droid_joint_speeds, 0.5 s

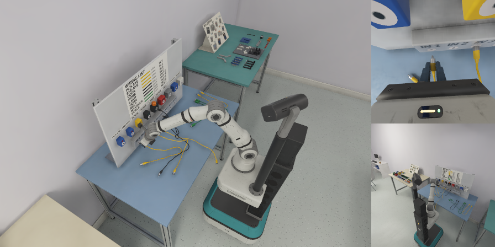R joints -29 31 89 -22 38 43, 670 278 95, 46 0 -89, 0 -100 0, 13. Torso joints 349. Base. Camera -20 948 1254, 34 -60 -72, -87 -49 0

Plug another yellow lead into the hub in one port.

[0.01, 0.02, -0.04, 0.01, 0.01, -0.02, 1.00, 0.000, 0.000, 0.000, 0.000]
